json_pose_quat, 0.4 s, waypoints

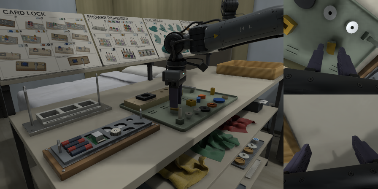R 428 -345 221, 0 0 -100, 0 100 0, 94. L 337 261 45, 0 0 -100, -34 94 0, 34. Base. Camera -42 778 271, 70 -65 -29, -69 -73 -3
{"right": {"position": [0.428, -0.345, 0.221], "rotation": [0.000, 0.000, -1.000, 0.000], "gripper": 0.094}, "left": {"position": [0.337, 0.261, 0.045], "rotation": [0.000, 0.172, -0.985, 0.000], "gripper": 0.034}, "base": [0.000, 0.000, 0.000]}

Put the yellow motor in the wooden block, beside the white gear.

{"left": {"position": [0.336, 0.262, 0.026]}}
